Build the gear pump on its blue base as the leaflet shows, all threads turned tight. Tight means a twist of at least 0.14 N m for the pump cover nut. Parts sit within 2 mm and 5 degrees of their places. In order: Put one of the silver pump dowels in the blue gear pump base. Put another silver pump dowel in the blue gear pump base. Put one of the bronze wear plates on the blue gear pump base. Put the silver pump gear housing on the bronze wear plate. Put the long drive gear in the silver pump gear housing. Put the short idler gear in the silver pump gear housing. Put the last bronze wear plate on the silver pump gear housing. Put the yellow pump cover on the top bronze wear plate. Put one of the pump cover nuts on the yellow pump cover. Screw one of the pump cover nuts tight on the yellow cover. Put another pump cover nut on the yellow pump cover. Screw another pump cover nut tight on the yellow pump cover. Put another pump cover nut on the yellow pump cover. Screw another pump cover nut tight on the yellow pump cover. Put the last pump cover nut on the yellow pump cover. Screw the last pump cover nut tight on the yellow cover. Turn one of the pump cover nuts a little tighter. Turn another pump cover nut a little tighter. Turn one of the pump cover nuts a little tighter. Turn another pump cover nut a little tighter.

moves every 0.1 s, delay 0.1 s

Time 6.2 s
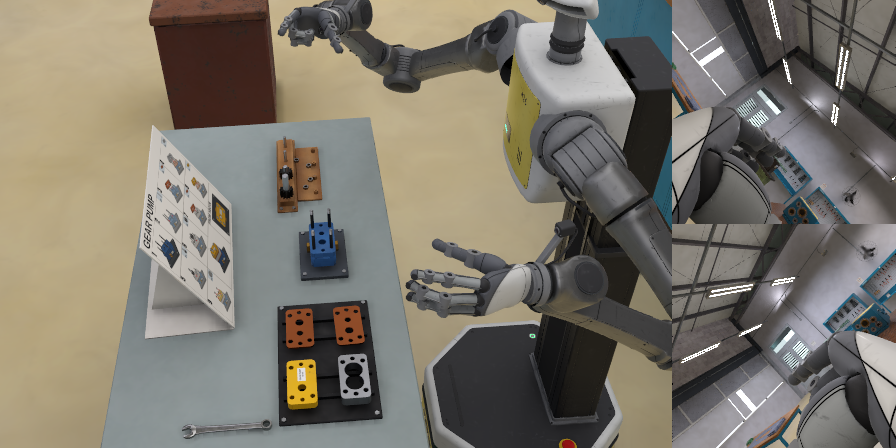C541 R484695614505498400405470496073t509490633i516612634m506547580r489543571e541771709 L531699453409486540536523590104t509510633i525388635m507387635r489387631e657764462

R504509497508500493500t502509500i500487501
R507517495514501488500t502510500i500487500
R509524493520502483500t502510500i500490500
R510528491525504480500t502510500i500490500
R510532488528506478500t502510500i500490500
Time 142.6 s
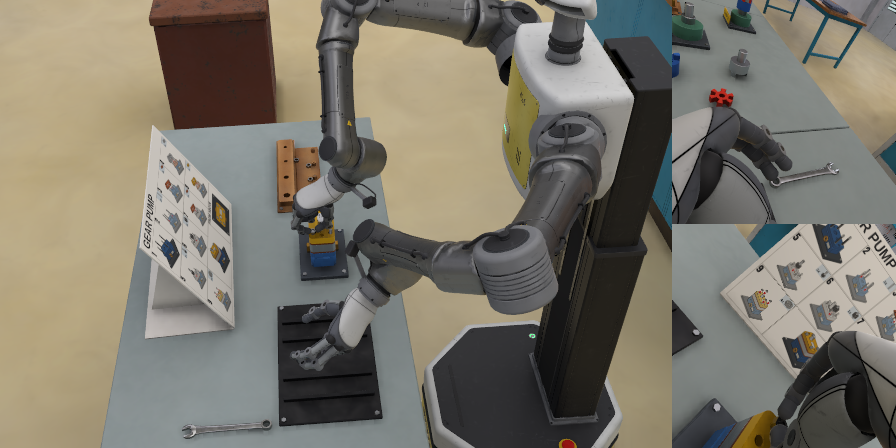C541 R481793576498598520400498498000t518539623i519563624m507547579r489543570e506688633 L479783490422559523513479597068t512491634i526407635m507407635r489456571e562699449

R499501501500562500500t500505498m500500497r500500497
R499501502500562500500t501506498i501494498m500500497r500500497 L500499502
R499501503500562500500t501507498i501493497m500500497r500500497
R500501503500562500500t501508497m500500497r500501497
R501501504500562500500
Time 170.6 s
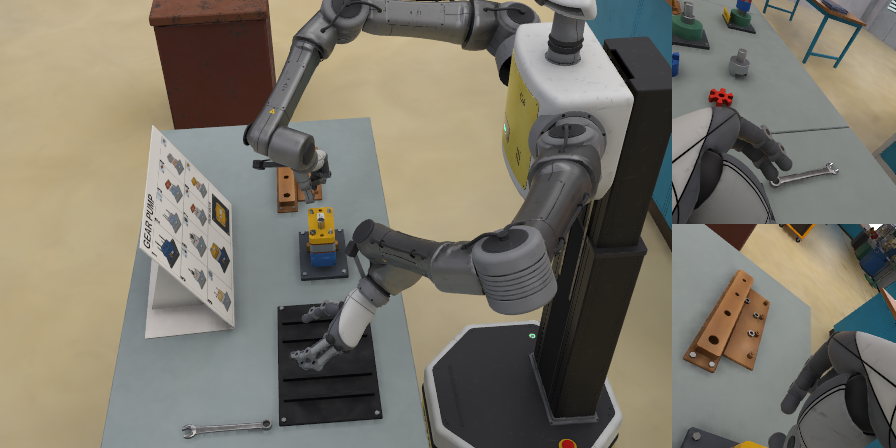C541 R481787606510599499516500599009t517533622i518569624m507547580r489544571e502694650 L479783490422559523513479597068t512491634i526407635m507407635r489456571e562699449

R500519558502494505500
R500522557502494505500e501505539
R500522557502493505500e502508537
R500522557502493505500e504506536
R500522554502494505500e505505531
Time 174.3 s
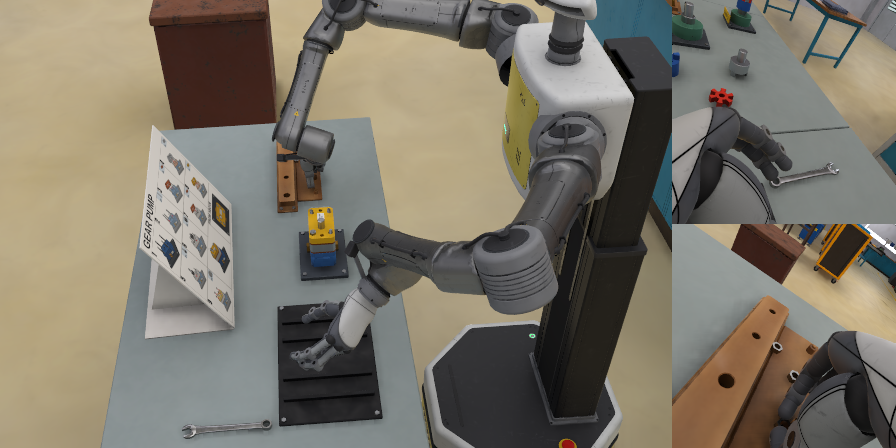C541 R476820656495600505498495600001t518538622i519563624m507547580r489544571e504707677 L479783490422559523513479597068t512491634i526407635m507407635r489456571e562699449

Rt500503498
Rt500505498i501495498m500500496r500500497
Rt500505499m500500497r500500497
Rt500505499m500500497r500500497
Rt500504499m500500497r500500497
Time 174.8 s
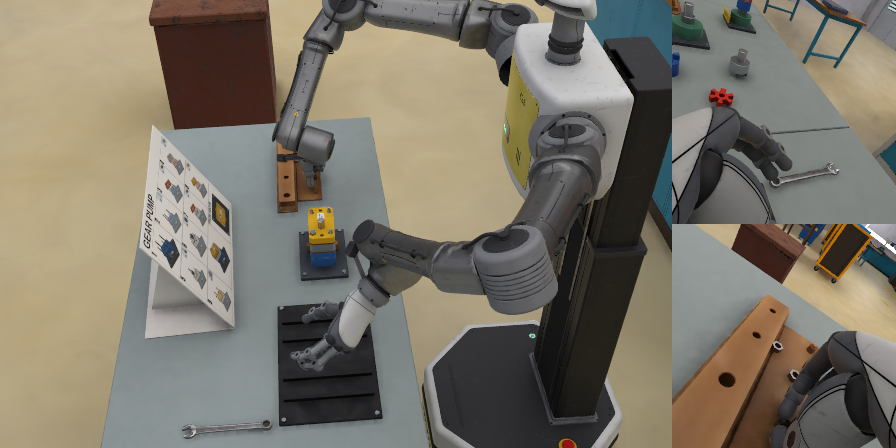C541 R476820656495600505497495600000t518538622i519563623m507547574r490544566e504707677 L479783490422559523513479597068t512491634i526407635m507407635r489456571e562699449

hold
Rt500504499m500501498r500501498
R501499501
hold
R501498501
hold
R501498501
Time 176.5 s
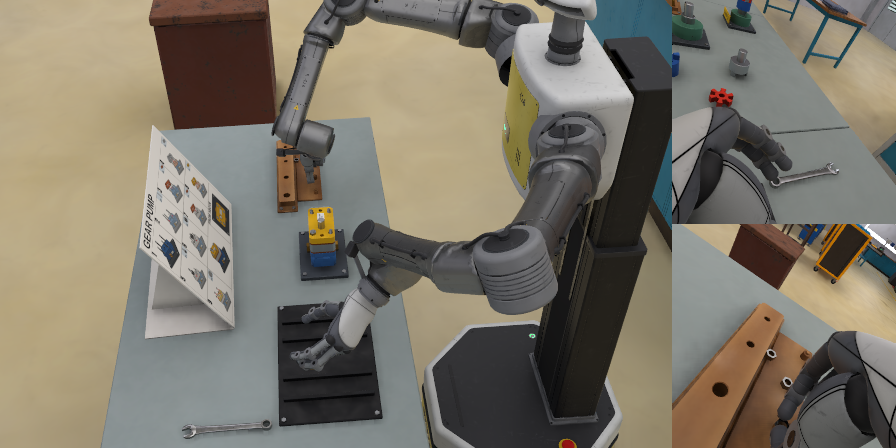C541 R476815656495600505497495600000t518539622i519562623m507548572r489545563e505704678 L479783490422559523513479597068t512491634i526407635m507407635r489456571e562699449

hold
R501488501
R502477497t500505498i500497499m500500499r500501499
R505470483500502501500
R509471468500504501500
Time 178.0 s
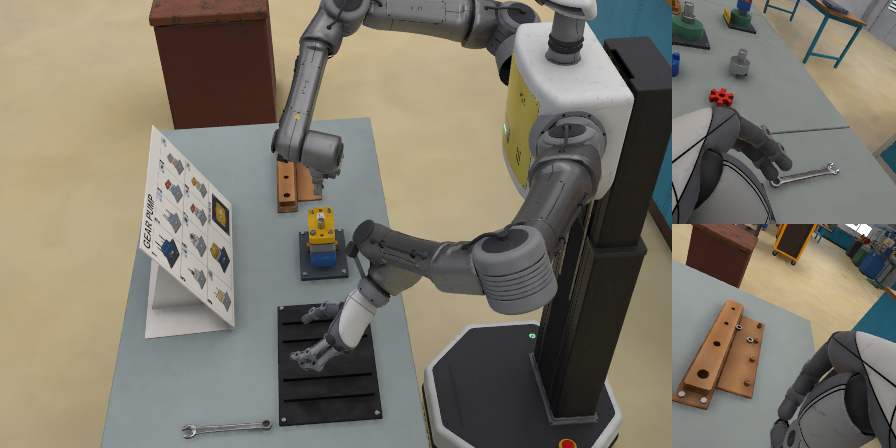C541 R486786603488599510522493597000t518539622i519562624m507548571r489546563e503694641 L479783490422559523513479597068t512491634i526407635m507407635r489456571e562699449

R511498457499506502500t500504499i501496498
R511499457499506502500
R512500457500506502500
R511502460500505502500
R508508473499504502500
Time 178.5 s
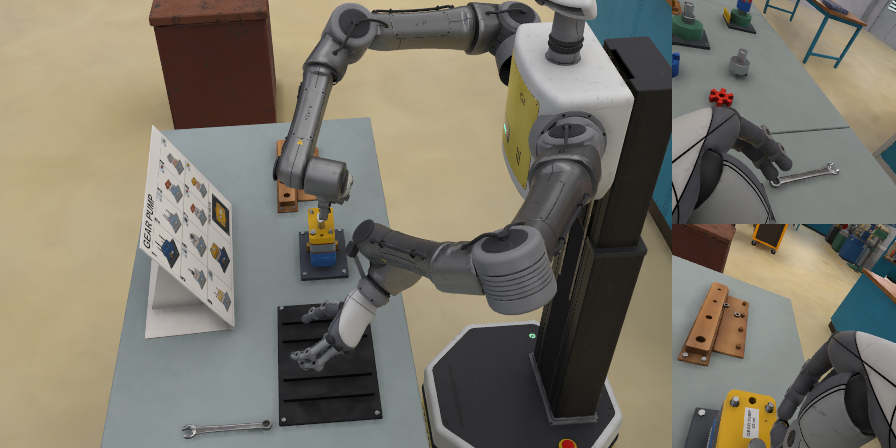C541 R490786579486598512534494594000t518539622i519562624m507548571r489546562e506700621 L479783490422559523513479597068t512491634i526407635m507407635r489456571e562699449

R504513488
R502511498
hold
hold
hold
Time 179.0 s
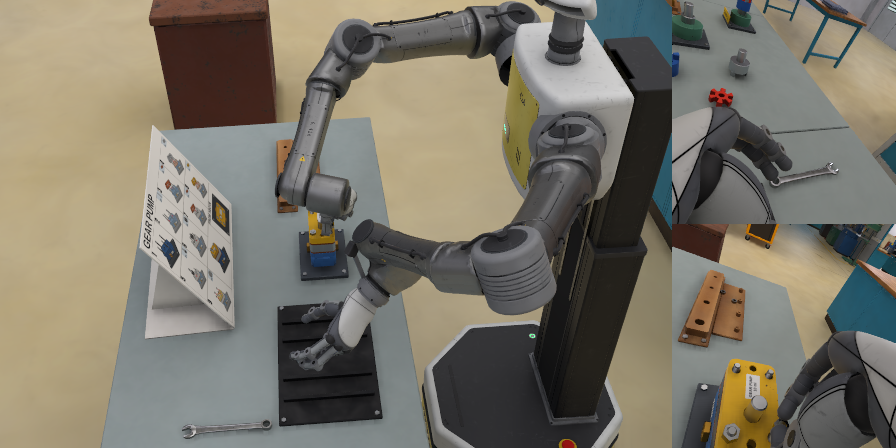C541 R491790577486598511535495594000t518539622i519562624m507548571r489546562e507704618 L479783490422559523513479597068t512491634i526407635m507407635r489456571e562699449

hold
hold
R500499502
R501498502t499504498
R501498502t499504498
Rt499504498
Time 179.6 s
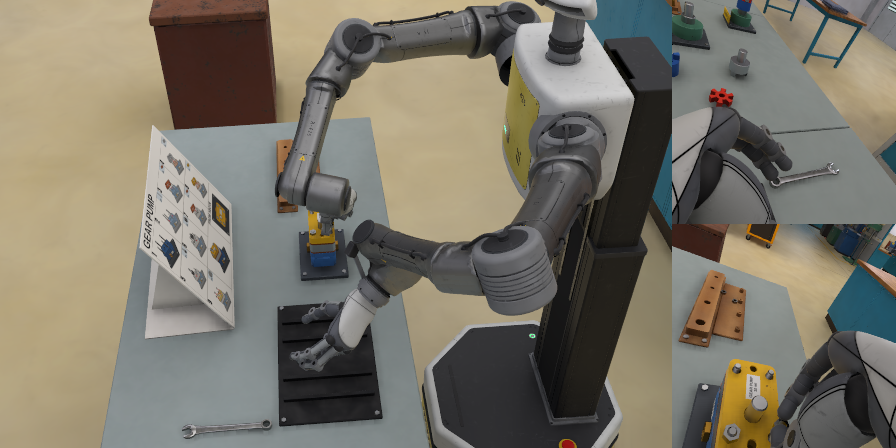C541 R491790577486598511535495594000t518539622i519562624m507548571r489546562e506703618 L479783490422559523513479597068t512491634i526407635m507407635r489456571e562699449

Rt499504499
Rt499504499
R501501501t499504499
R501504500t499504498
R501505500t499504498
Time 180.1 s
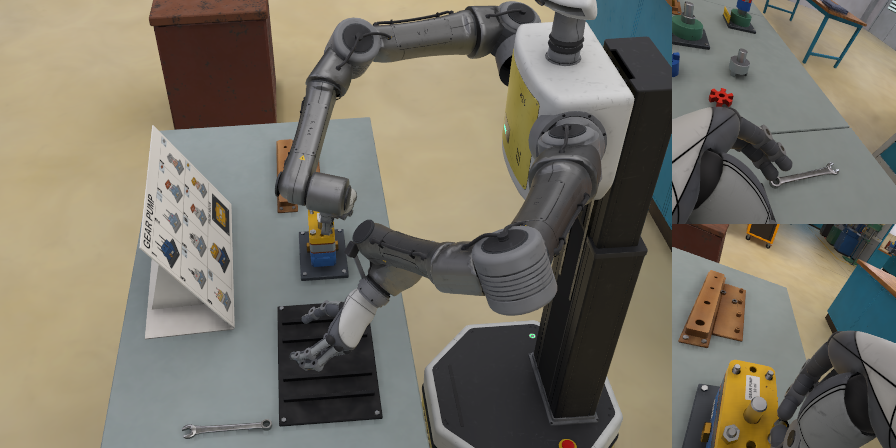C541 R490790577486598511535495594000t518539622i519562624m507548571r489546562e507704618 L479783490422559523513479597068t512491634i526407635m507407635r489456571e562699449

R501504500t499504498
R501503501t499504499
R501504501t499504499
Rt499504499
R501501501t499504499
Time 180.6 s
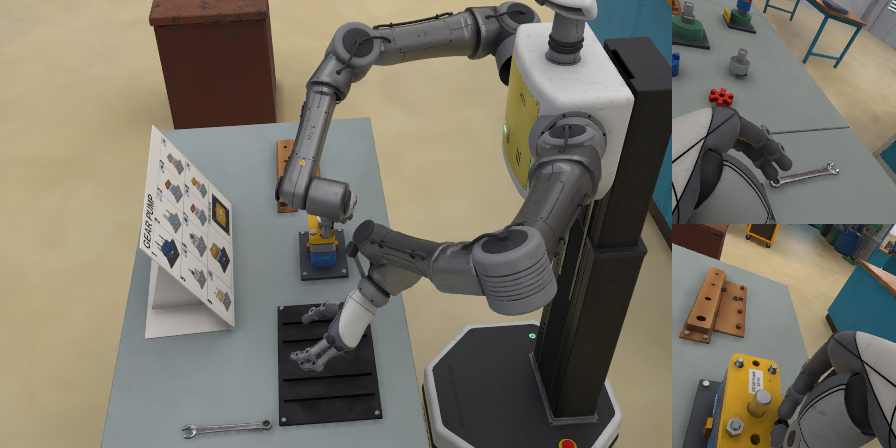C541 R490793577486598511535495594000t518539622i519562624m507548571r489546562e507705617 L479783490422559523513479597068t512491634i526407635m507407635r489456571e562699449

Rt499504499
Rt499504499
Rt499504499
R501500501500509501500t500506498i501493497
R501501501501525503500t500509497i502490496m500500499r499500499
R501501500501537504500t500509497m500501498
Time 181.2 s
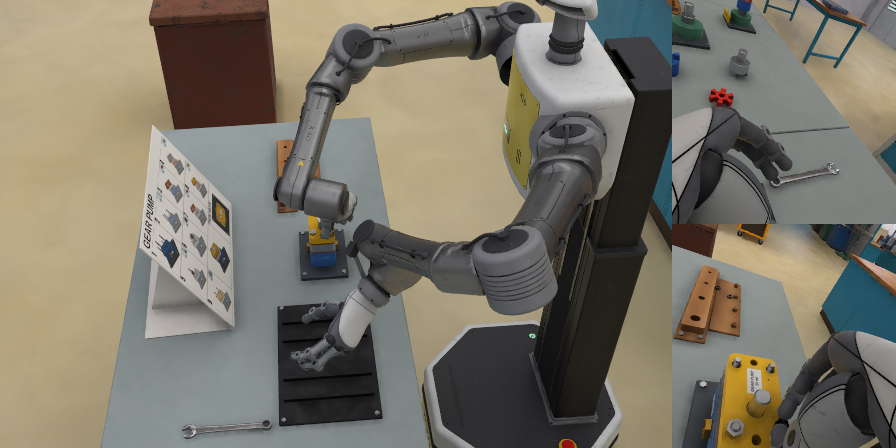C541 R490793577486598515555495584000t518539622i520562624m507548570r489546562e506708617 L479783490422559523513479597068t512491634i526407635m507407635r489456571e562699449

R501501500502542505500t500509496r500501498
R501501500503543504500t500509496m500501498
R500501500503543504500t500509496
R500501500503543503500t500509496
R500501500504543503500t500509496e496515514
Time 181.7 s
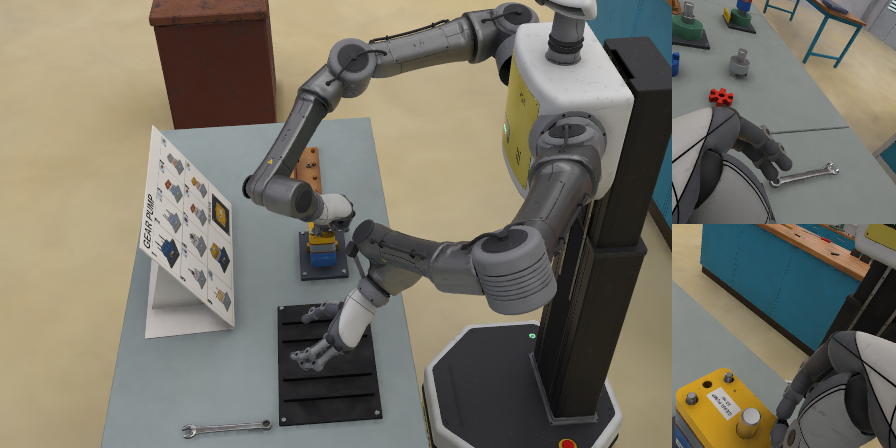C541 R491793577495596527595497530000t518539622i520562624m507549568r489547560e505718622 L479783490422559523513479597068t512491634i526407635m507407635r489456571e562699449

R499501500504543502500t500509496
R499500500504542501500t500510497
R499500500504534500500t500505499i500495498
R500499500502519500500t500500499i500499500
R502498500500494501500t500499500i500501500
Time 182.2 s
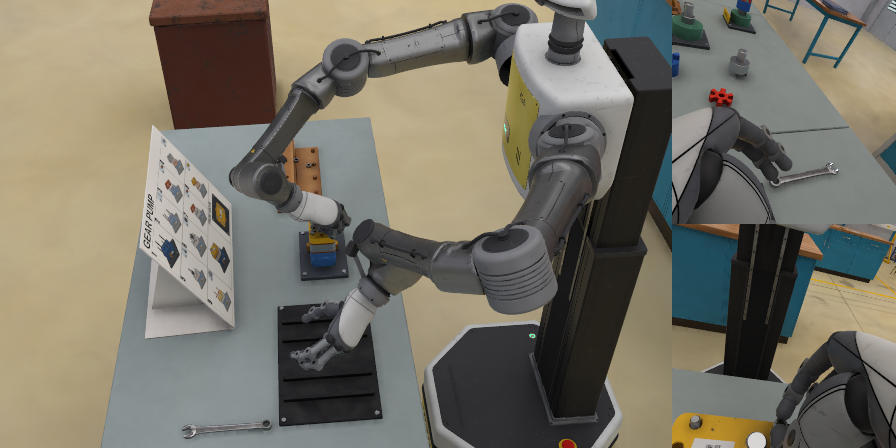C541 R490793577512594533595498470000t518539622i520562624m507549568r489547560e502722631 L479783490422559523513479597068t512491634i526407635m507407635r489456571e562699449

R504497500499466501500t500499500
R505497500500446500500t500498500i500502499
R505497501500439500500t499497500i499504500m500499502r500499502
R505498503501437500500t500497500i499504500m500499505r500498505
R504498505501437500500m500499506r500497507
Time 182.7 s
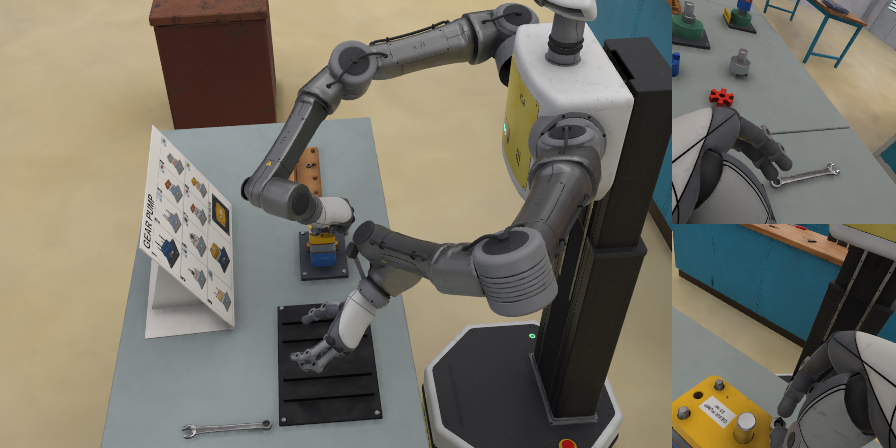C541 R491792576484594529585499552005t517536622i519566624m507548570r489545563e506713616 L479783489422559523513479597068t512491634i526407635m507407635r489456571e562699449

R504498505501438501500t500498500i499501500m500500507r500498507
R503499505500438501500m499500506r500499505e507460494
R502500505501438500500t501503500i500496500m499499506r500500504
R501501505501438500500t501504500i500495500
R502500504501452500500i500495500m500500502
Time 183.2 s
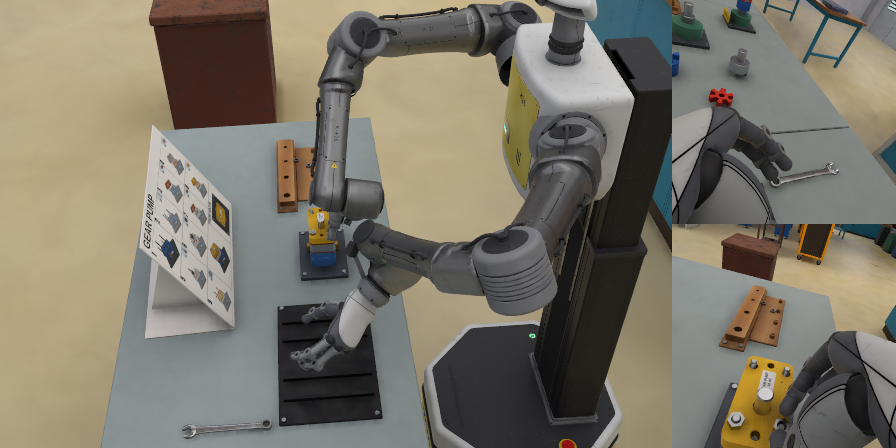C541 R491793577465594499492499600002t517537622i519564624m506547580r489543571e509694615 L479783490422559523513479597068t512491634i526407635m507407635r489456571e562699449

R502499502500476500500t501504501i501495500
R501499500500507499500t500501500i500497499
R500500498500536500500t500504498i501495497m500500498r500500498
R501501497501554500500t500504498m500500496r500500497
R500501497500561500500t501506498i501494497r500500497
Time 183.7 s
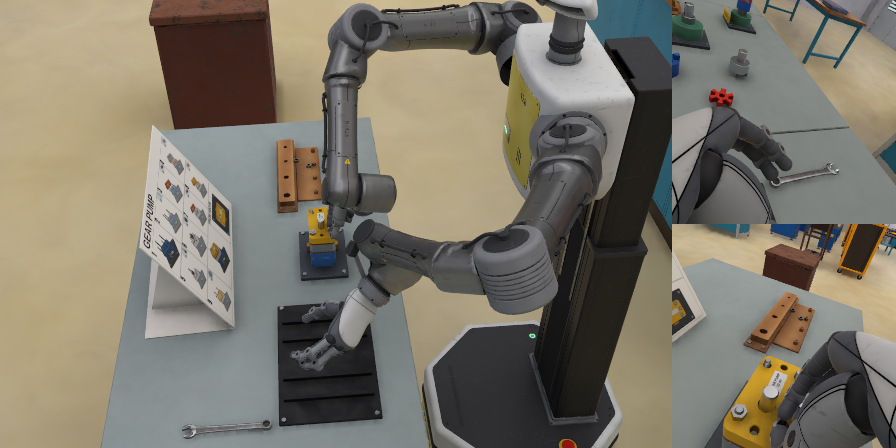C541 R491793577466594506513498599000t518539622i519562624m507547578r489543570e509698614 L479783490422559523513479597068t512491634i526407635m507407635r489456571e562699449

R500500498499561500500t501507498i501492497m500500497r500500497
R499501499499561500500t500506498i501491497m500500497r500500497
R499501499500561500500t500507498i501490496m500500497r500500497
R498501499500561500500t501509497m500500497r500500497
R497501500499561500500t501510496i502490495m500500497r500501497
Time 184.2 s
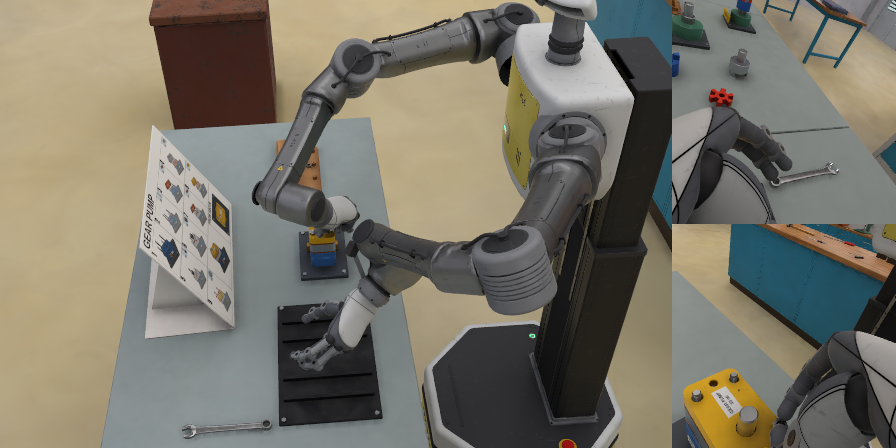C541 R491793576490594533594498534000t518539622i519562624m507547573r489544565e506717617 L479783490422559523513479597068t512491634i526407635m507407635r489456571e562699449

R497501501499561500500t501511496i502489495m500500497
R498500502500549500500t501505498i501495498m500500499
R499499502500527500500t500501500i499500500m500500502r500499502
Rt500499500i500501500r500499502
R501498501499502500500i500501500
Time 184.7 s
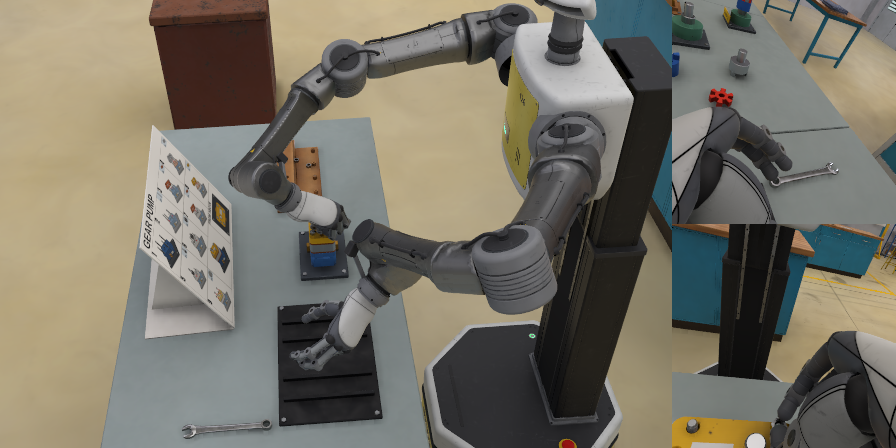C541 R490793576512594533595498469000t518539622i519563624m507547572r489543565e502723632 L479783490422559523513479597068t512491634i526407635m507407635r489456571e562699449

Rt500498500i500502500
R501499502t499497500i499503500m500500502r500500502
Rt499496500i499504500m500501503r500500504
Rm500501504r500500505
Rm500501503
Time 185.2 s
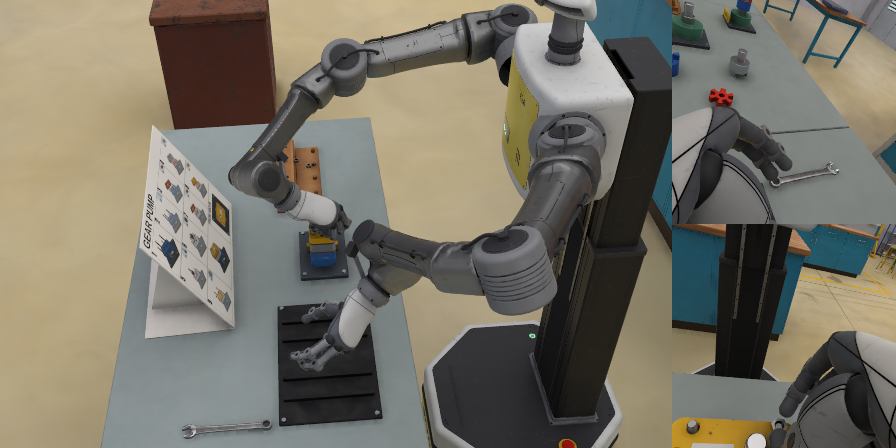C541 R490792576513594532595498469006t517535622i518567624m507548576r489543569e502723632 L479783490422559523513479597068t512491634i526407635m507407635r489456571e562699449

Rm500500502r500500502
Rm500500502r500500501
Rm500500502r500500501
Rm500500502
hold
Rm500499502
R502499502500496500500
R503498501500476501500
R504498501500453501500
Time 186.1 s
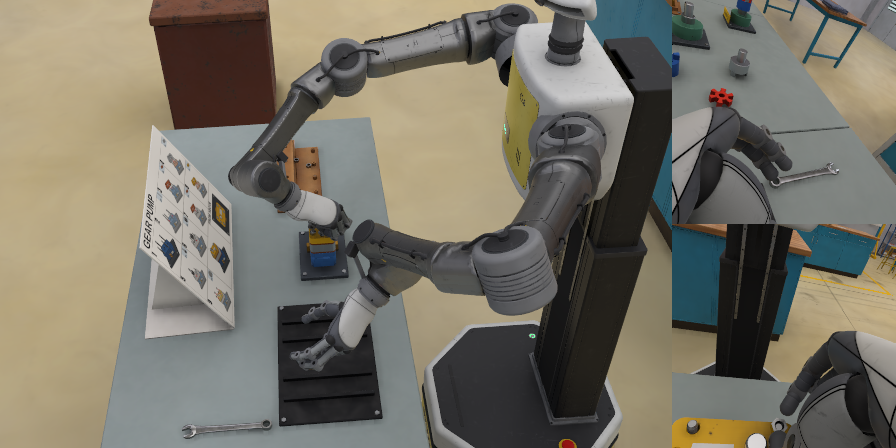C541 R490793577508594533598498481007t517534623i518568624m507546580r489543571e503722629 L479783490422559523513479597068t512491634i526407635m507407635r489456571e562699449

R506497500500441500500e515480455
R506498501501438500500
R505498503501438501500
R504498504501438501500
R503498505500438500500
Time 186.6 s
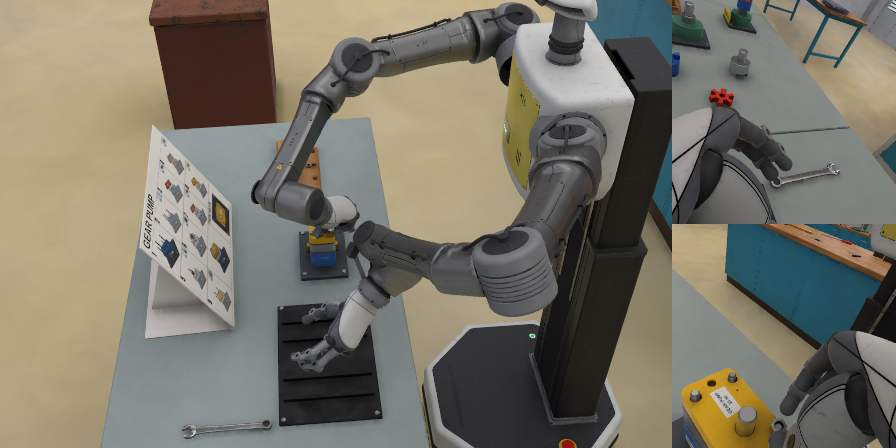C541 R491792576477594525572499570007t517534623i518568624m507546581r489543571e508707614 L479783490422559523513479597068t512491634i526407635m507407635r489456571e562699449

R502500505500438500500t500502500i500497500
R501501505501438500500t501505500i501494500
R501501504501442500500t501505500
R502500503501463500500t501506500i501494500
R502499501500491500500t500502499i500497498
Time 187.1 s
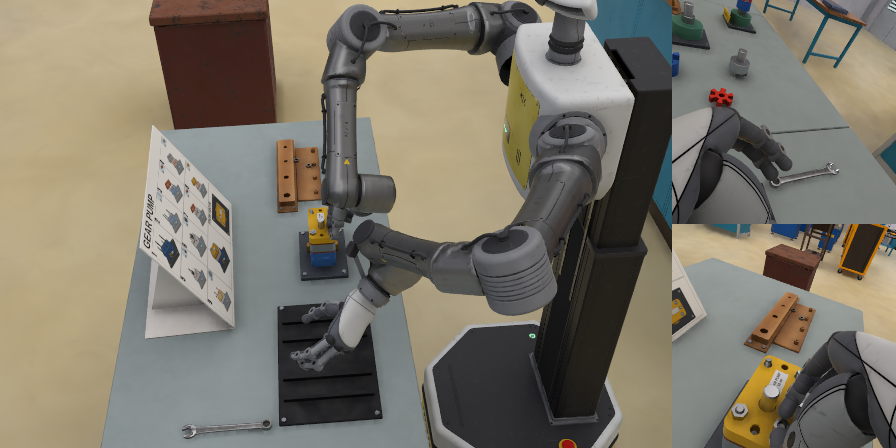C541 R491793577467594493475498597000t518538623i519563625m507546581r489543571e509691617 L479783490422559523513479597068t512491634i526407635m507407635r489456571e562699449

R501500499500523500500t501505498i501494497m500501498r500500499
R500501498500547500500t500505498m500500497r500500497
R500501497500559500500m500500496
R499501497500561500500t501506498i501494497m500500496r500500497
R499501498500561500500t500506498i501493497r500500497
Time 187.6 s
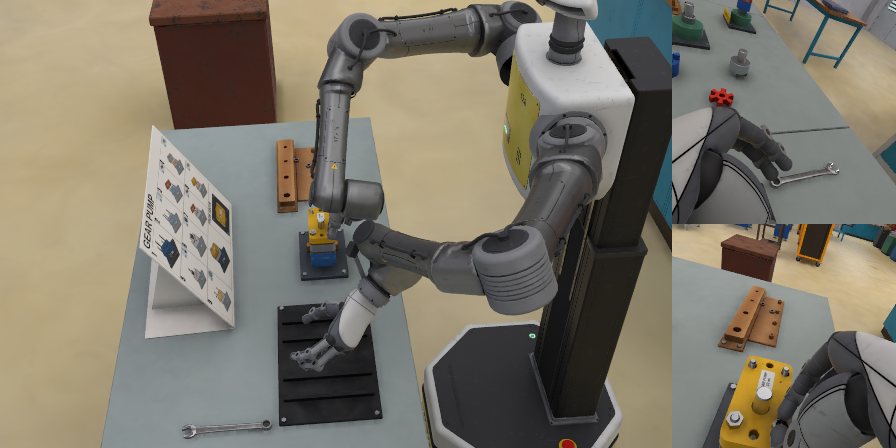C541 R491793576470594517545498589000t518540622i519562624m507547576r489543568e508705614 L479783490422559523513479597068t512491634i526407635m507407635r489456571e562699449

R498501499499561501500t500507497i501492496m500500497r500500497
R498501499499561501500t500508497i501491496m500500497r500501497
R498501500499561501500
R497501501500561500500t501509497i502490495m500500497r500501497e490524530
R497501502500557500500t501507497i502492496r500500498
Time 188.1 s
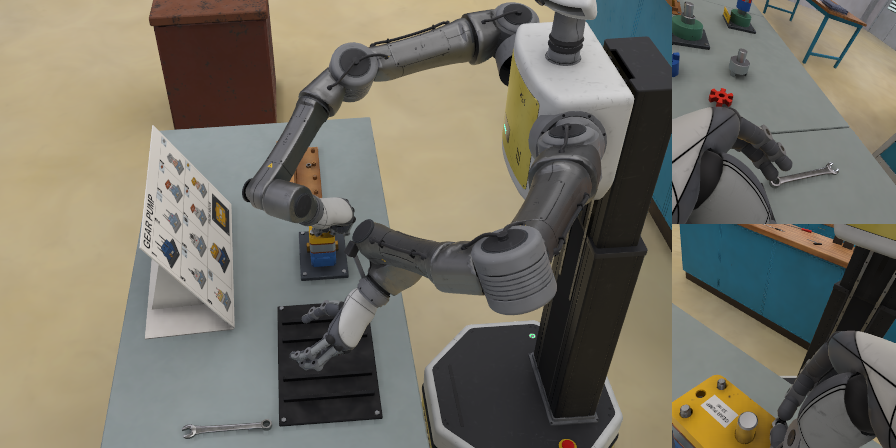C541 R491793576497594534599499514000t518539622i519562624m507547572r489544564e504720623 L479783490422559523513479597068t512491634i526407635m507407635r489456571e562699449

R498499502499538500500t500503499i500497499m500500501r500500501
R500498502499513500500t500499500i499501500
R502497501499481500500
R505497500500455500500t500498500i500501500
R506498500500441500500t500498500i500502500m500500501
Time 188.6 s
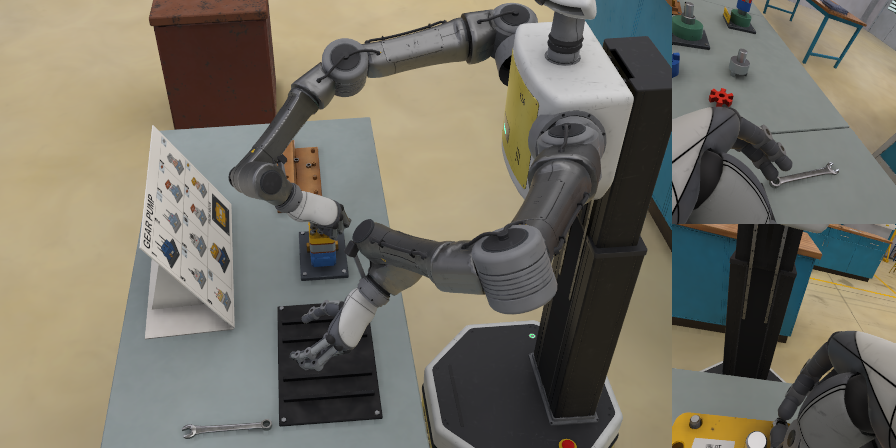C541 R490793576502594534600498500001t518538622i519563624m507547573r489545564e504720624 L479783490422559523513479597068t512491634i526407635m507407635r489456571e562699449

R506498502500438501500t499496500i499504500m500500502r500499503
R504498504500437501500m500501504r500499505
R503498505501438501500i500502500m499501504r500499505
R503499505501438500500m499500502
R503499504501438500500t500502500i500497500m500499504r500500502
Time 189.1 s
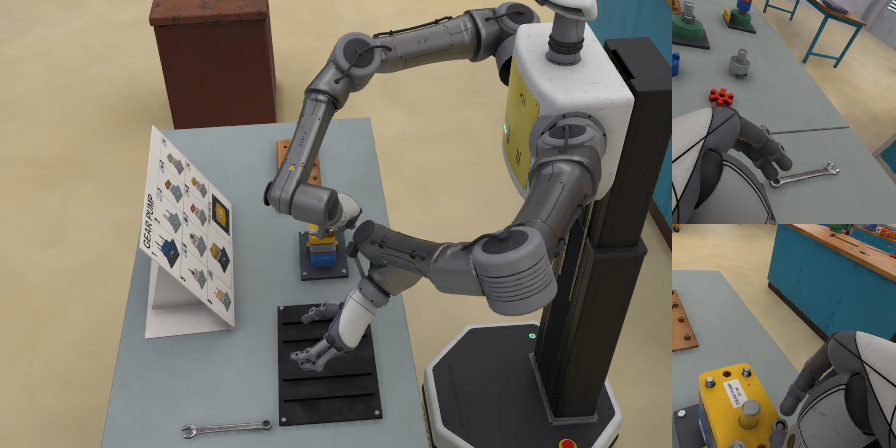C541 R491793577472594519555499584007t517535622i518567624m507548577r489543570e508704614 L479783490422559523513479597068t512491634i526407635m507407635r489456571e562699449

R502500504501438500500t501505500i501494500
R501501504500442500500e504465507
R502500504500464500500t501505500i501494500e503478505
R502499502500491500500t500501500i500499499
R501500500500523500500t500504498i500496497m500500499
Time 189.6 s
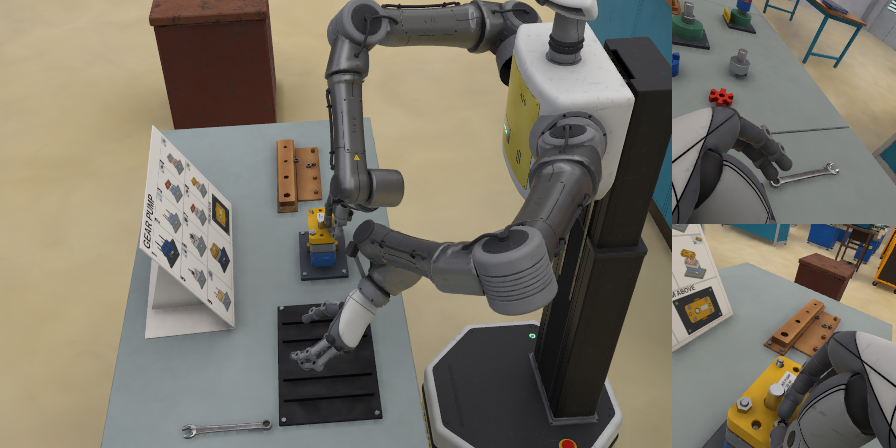C541 R491793577467594491471499596000t518539623i519562625m507547580r489543571e509690617 L479783490422559523513479597068t512491634i526407635m507407635r489456571e562699449

R500501498500547500500t500505498i500495497m500500497r500500497
R500501497501559500500
R500501497500561500500t500506498m500500497r500500497
R499501498499561500500t500506498i501493497m500500497r500500497
R498501499499561500500t500506498m500500497r500500497
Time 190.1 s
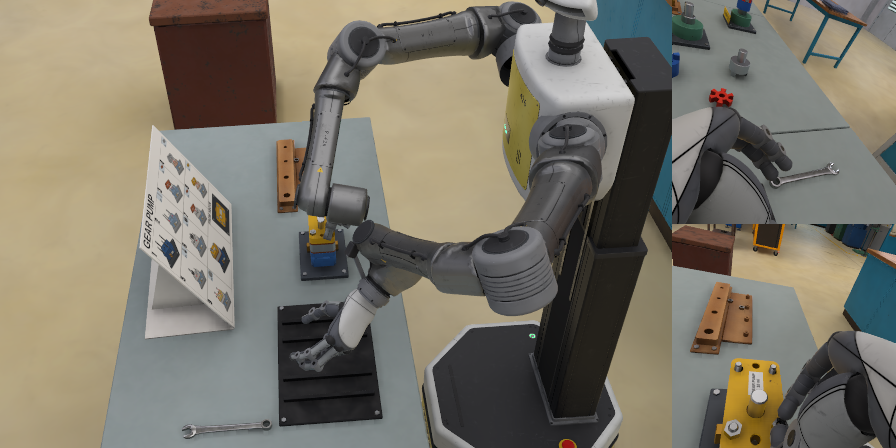C541 R491793576474594523563498578000t518540622i519563624m507547576r489543567e508708614 L479783490422559523513479597068t512491634i526407635m507407635r489456571e562699449

R498501499500561500500t500507497i501492496m500500497r500500497
R498501500500561500500t501508497i502491496m500500497r500501497
R497501501500561501500t501509497i502490496m500500497
R497501502499557501500t500507498i501493497
R498499503499539500500t500502499i500498499m500500501r500499501
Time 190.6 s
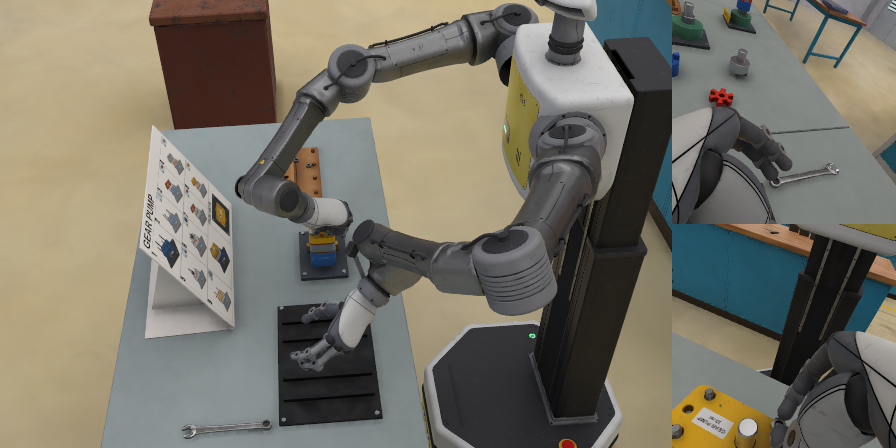C541 R491793576507594534599499484000t518539622i519562624m507547571r489544563e503722628 L479783490422559523513479597068t512491634i526407635m507407635r489456571e562699449

R500498503499518499500t500499500i500501500m500500502
Ri500501500
Rt500498500i500501500
Rt499497500i499503500m500500502r500500502
Rt499496500i499504500r500500504
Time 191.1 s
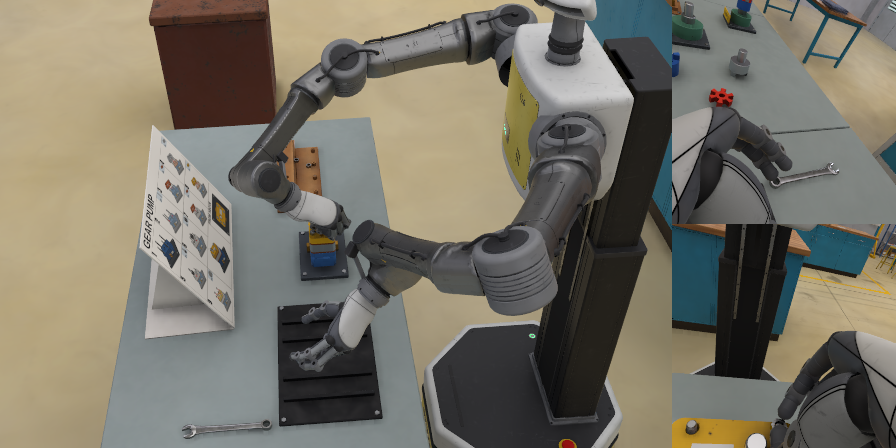C541 R491793576513594532595498468002t518537622i519564624m507547574r489543565e502723633 L479783490422559523513479597068t512491634i526407635m507407635r489456571e562699449

Rm500499504r500500505
R501499501r500500504
R502499501500487501500m499500502r500500503
R504498501500463501500m499501502
R505497500500446501500
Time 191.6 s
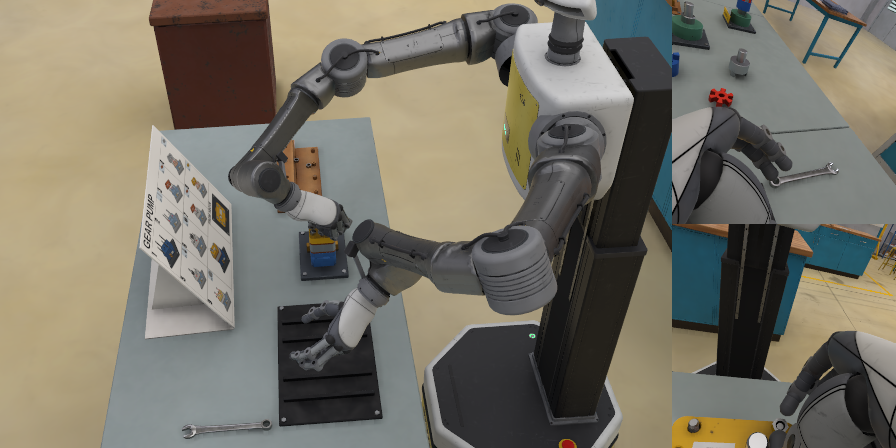C541 R490793577505594533600498490006t517534622i518567624m507546578r489543571e503721627 L479783490422559523513479597068t512491634i526407635m507407635r489456571e562699449

R506497500501439500500m500501502
R505498502501438500500e512471468
R504498504501438500500e510466478
R503498505501438501500m500500501e508464486
R503500505501437501500e507462494
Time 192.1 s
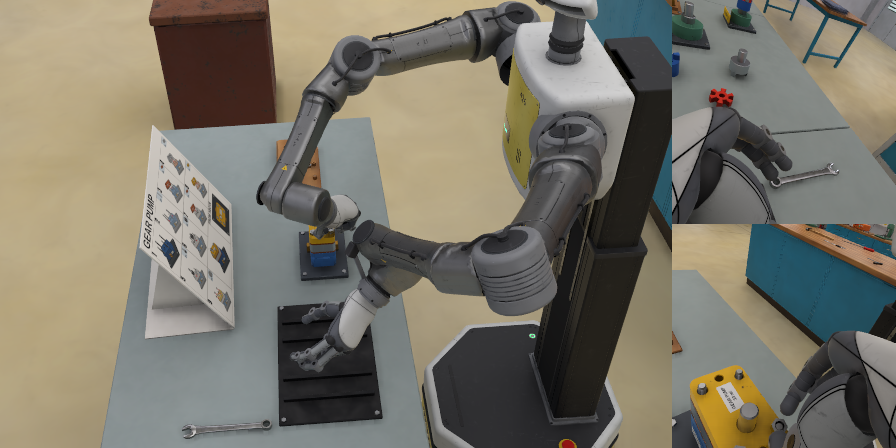C541 R491793577472594520555499583007t517534622i518568624m507547579r489543571e508706614 L479783490422559523513479597068t512491634i526407635m507407635r489456571e561699449

R502500504500438500500t501503500i501496500
R502500504501438500500t501505500i501495500
R502500504501452500500i501495500
R502500503500476500500t501505500i500495500
R501499500500507500500t500501500i500499500
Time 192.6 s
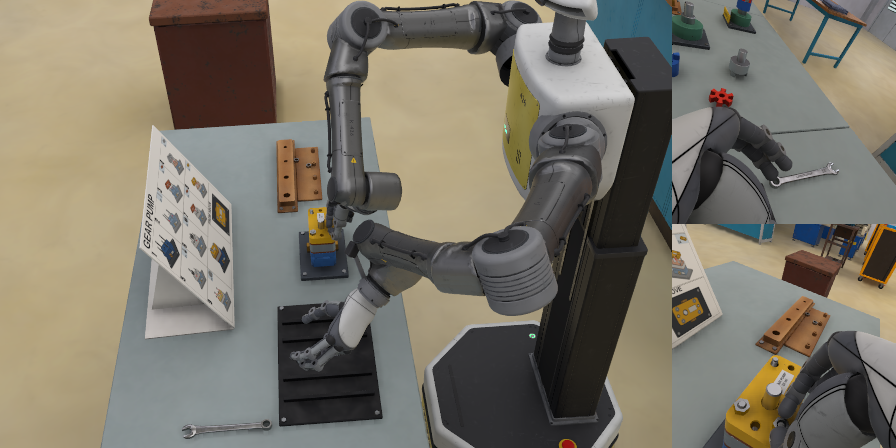C541 R491793577466594492472498596000t518539622i519563624m507547580r489543571e509691617 L479783490422559523513479597068t512491634i526407635m507407635r489456571e562699449

R500500498500536500500t500504499i500496498m500500499
R500501497500554500500t501505498i501495497m500500497r500501497
R500501497500561500500t501506498i501494497r500500497
R499501498500562500500t500505498m500500497r500500497
R499501499499561500500t500506498i501493497m500500497r500500497
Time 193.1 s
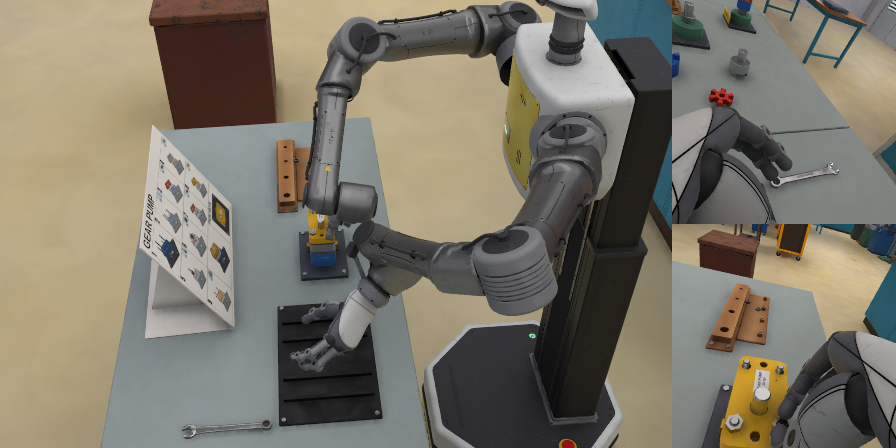C541 R491793576470594517545498590000t518540622i519563624m507547577r489544568e508707613 L479783490422559523513479597068t512491634i526407635m507407635r489456571e562699449

R498501499499561500500t500507498i501492497m500500497
R498501500499561500500t500508498m500500497r500501497
R497501501500561500500t500508497i501491496m500500497
R497501502500561500500t501509497m500500497r500501497
R498500502500549500500t500505498i501495498m500500499r500500499
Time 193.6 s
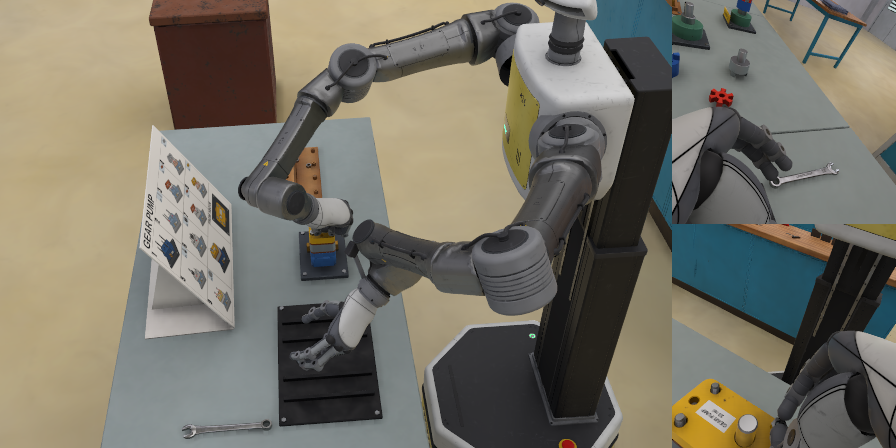C541 R491793576501594535600498503000t518540622i519562624m507547572r489545564e504722625 L479783490422559523513479597068t512491634i526407635m507407635r489456571e562699449

R499499502499527500500t500501500i501500500m500500502r500499501
R502498502499496500500t500499500i500501500r500499502
R504497501500466500500i500501500
R505497500500446500500t500498500i500501500
R506497500500439501500t499496500i499503500m500500502r500500502e513476459
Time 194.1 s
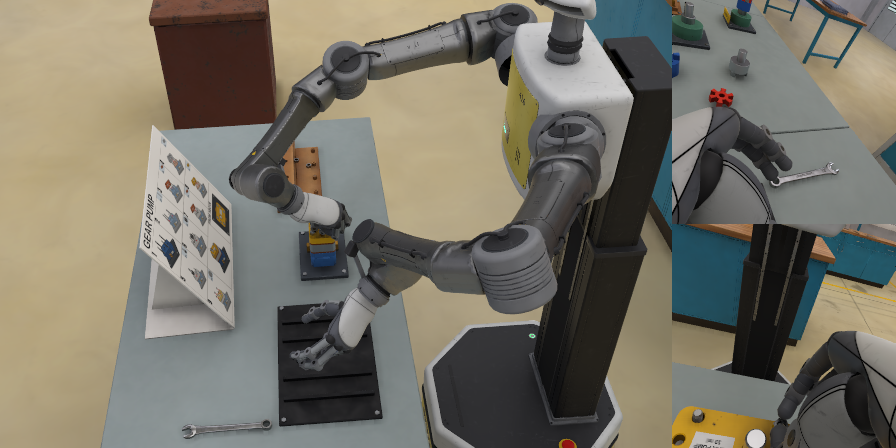C541 R491793576498594534599498511000t518539623i519564624m507547574r489544565e505720622 L479783490422559523513479597068t512491634i526407635m507407635r489456571e562699449

R505498502500438501500i499503500r500500504e511469470
R504498504501438500500m500500505r500500505e510467478
R504499505501438500500m500499503e508465487
R503499505501438501500m500500502r500500502
R502499504500438500500t501504500i501496500m500501502r500500502
